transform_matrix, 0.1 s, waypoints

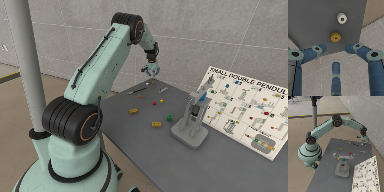R 641 264 86, 36 14 -92, 57 75 33, 40, tips 0 -28 147, 24 14 147, -24 14 147. Base. Camera -109 -336 529, 61 56 -56, 70 -72 4
matrix: -0.737 0.571 0.362 0.641 0.648 0.750 0.135 0.264 -0.194 0.334 -0.922 0.086; gripper: 0.040; thumb: 0.000 -0.028 0.147; index: 0.024 0.014 0.147; middle: -0.024 0.014 0.147
base: 0.000 0.000 0.000

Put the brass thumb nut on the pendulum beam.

matrix: -0.777 0.513 0.364 0.643 0.590 0.796 0.138 0.265 -0.219 0.322 -0.921 0.085; gripper: 0.042; thumb: 0.000 -0.030 0.147; index: 0.026 0.015 0.147; middle: -0.026 0.015 0.147
